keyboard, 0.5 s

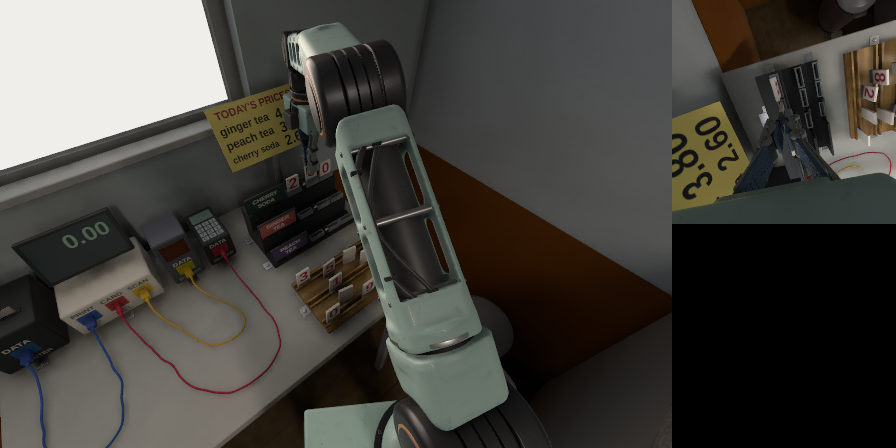R -67 500 658, 0 100 1, 61 1 -79, 4. Base. Head -5 48. Camera 665, 0 74 67, 100 0 0

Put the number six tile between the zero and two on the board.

> f10 x4
